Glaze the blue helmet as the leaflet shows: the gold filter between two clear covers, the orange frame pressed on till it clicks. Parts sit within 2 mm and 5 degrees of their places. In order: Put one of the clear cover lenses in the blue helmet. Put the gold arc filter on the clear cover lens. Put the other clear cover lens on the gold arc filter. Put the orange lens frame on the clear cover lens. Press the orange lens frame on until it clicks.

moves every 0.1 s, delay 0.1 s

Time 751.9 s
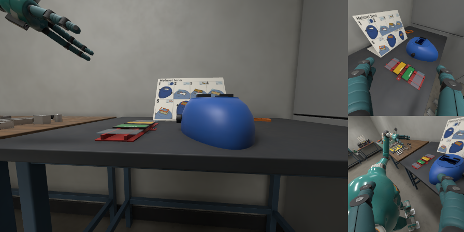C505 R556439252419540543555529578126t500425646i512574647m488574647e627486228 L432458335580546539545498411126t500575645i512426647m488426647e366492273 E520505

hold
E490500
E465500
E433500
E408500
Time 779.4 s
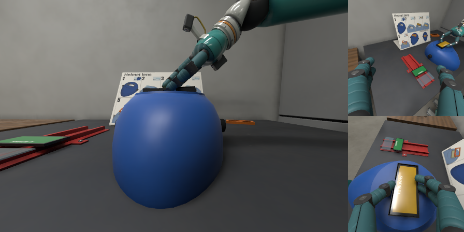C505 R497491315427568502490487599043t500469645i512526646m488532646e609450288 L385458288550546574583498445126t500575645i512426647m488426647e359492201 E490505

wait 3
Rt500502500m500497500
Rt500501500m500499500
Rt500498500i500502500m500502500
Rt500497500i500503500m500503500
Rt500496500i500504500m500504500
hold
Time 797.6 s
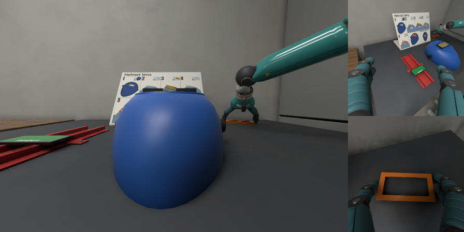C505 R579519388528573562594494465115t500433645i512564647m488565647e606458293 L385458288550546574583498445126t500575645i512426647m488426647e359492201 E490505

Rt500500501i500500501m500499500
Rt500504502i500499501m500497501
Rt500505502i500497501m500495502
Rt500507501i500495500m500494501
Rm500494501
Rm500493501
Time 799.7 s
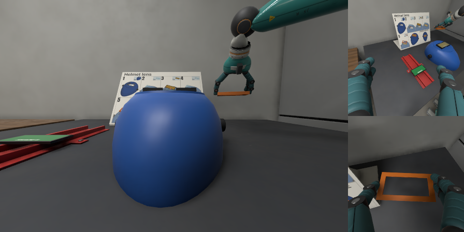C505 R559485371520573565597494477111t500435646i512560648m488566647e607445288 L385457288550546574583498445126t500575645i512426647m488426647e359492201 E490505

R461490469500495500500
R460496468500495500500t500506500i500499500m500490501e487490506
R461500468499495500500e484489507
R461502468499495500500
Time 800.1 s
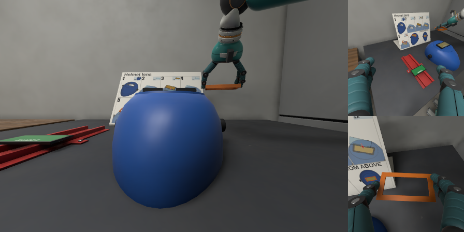C505 R542481357515573567599494485111t500435646i512559648m488565646e603441289 L385457288550546574583498445126t500575645i512426647m488426647e359492201 E490505

R460504467500495500500t500505501m500492502
R459503467500495500500t500504501i500501499m500493501
R460503468499495500500t500503501i500502499m500494501
R460503468499495501500t500502501i500503499m500495501e470491511
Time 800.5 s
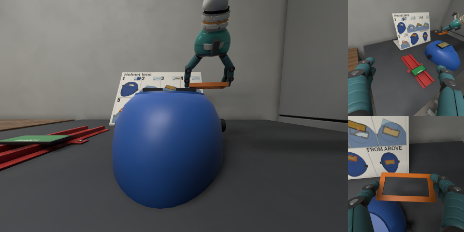C505 R522483341509573568600494493111t500434645i512559647m488565646e591437295 L385457288550546574583498445126t500575645i512426647m488426647e359492201 E490505

R460504468500495500500i500503500e466489510
R461504468500495500500t500502501m500496501e463490509
R463504469500496500500e464492508
R469502474500496500500i500501500m500497501e468493505
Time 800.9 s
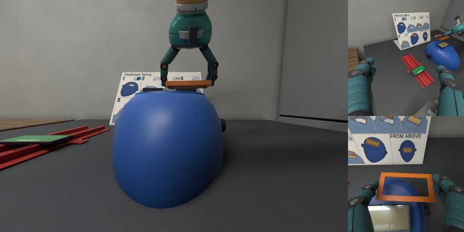C505 R504484327504573569600494500114t500433645i512563647m488565646e575433299 L385457288550546574583498445126t500575645i512426647m488426647e359492201 E490505

R476502480499497500500m500496501
R484501487499498500500t500505501i500499500m500495501
R490501492500498500500t500507502i500496501m500493502
R495501496t500508502m500492502
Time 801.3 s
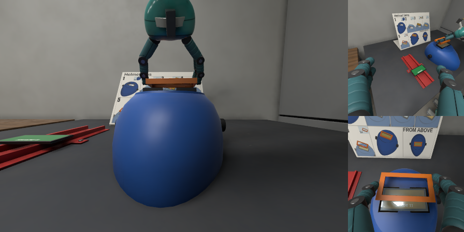C505 R496485321502573568600494504113t500434646i512562647m488565646e566431301 L385457288550546574583498445126t500575645i512426647m488426647e359492201 E490505

R498500499m500491502
R499500500i500498500
Rt500506501m500490502
hold
hold
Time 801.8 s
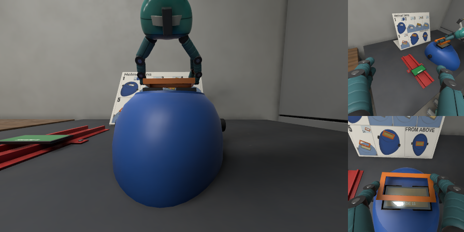C505 R496485321501573568600494504111t500435646i512559648m488566646e566431301 L385457288550546574583498445126t500575645i512426647m488426647e359492201 E490505

Rt500504501i500501500m500492502
Rt500502500i500503499m500493501
Rm500494501
Rt500502500i500503499
R500500499t500502500i500502500m500496501
R501502495i500502500
R501504491m500497501
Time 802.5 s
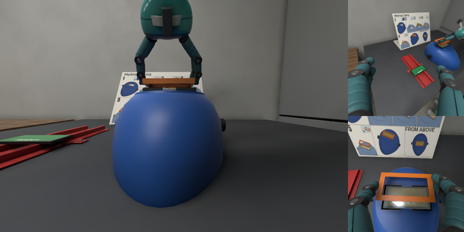C505 R496485320501573568600494504113t500433645i512562647m488565646e566431301 L385457288550546574583498445126t500575645i512426647m488426647e359492201 E490505

R501505489500499501500
R501505490m500496501
R501506493500499500500t500504501i500499500m500494501
R500507496t500505501i500498500
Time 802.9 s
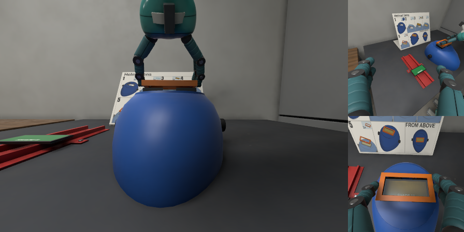C505 R496488316500573569600495506113t500434645i512563647m488565646e565431301 L385457288550546574583498445126t500575645i512426647m488426647e359492201 E490505

R500507498m500493501
R500506500
R500504500m500494501
R500502500t500503501i500501500m500495501
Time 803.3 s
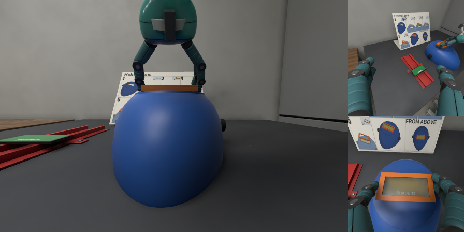C505 R496490315500573569600495506112t500434645i512561647m488565646e564432302 L385457288550546574583498445126t500575645i512426647m488426647e359492201 E490505

hold
Rt500502501m500496501
Ri500501500
Ri500501500
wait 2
Rt500501500m500498501
Rt500500499m500500501
Rt500498500i500501500m500501500
Rt500497500i500503500m500503500
Rt500496500i500505500m500504499
Rt500497500m500504500
Rt500499500i500503500m500502500
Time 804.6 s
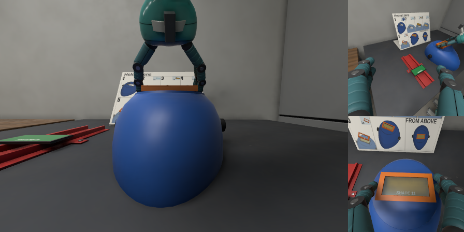C505 R496490315500573568600495506124t500429645i512568647m488570646e564433302 L385457288550546574583498445126t500575645i512426647m488426647e359492201 E490505

Rm500500501
R500497500t500501501i500501500
R500491500
R500488500
R500490500
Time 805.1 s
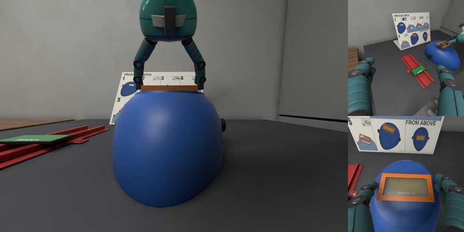C505 R496488315500573569600495506123t500429646i512569647m488570647e565432301 L385457288550546574583498445126t500575645i512426647m488426647e359492201 E490505

R500493500
hold
R500499500
hold
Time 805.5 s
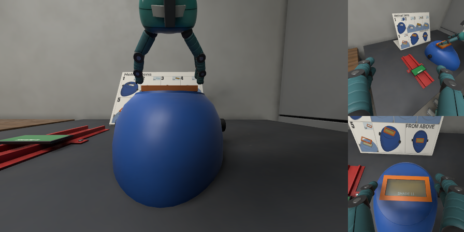C505 R496485315500573569600495506123t500429646i512569647m488569647e565431301 L385457288550546574583498445126t500575645i512426647m488426647e359492201 E490505

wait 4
Rt500508500i500492500m500492500
Rt500512500i500489500m500488500
Ri500489500m500488500
Rt500508500i500490500m500490500
Rt500505500i500496500m500496500
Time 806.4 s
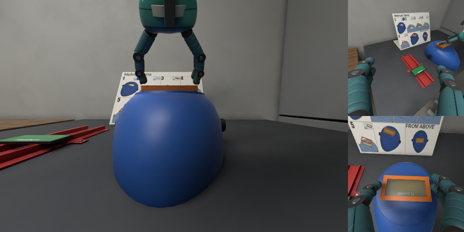C505 R496485315500573569600495506100t500441646i512558647m488558647e565431301 L385457288550546574583498445126t500575645i512426647m488426647e359492201 E490505

Rt500504500i500496500m500496500
Rt500498500i500497500m500496500
Rt500513501i500485500m500484500
Rt500502500i500499500m500499500
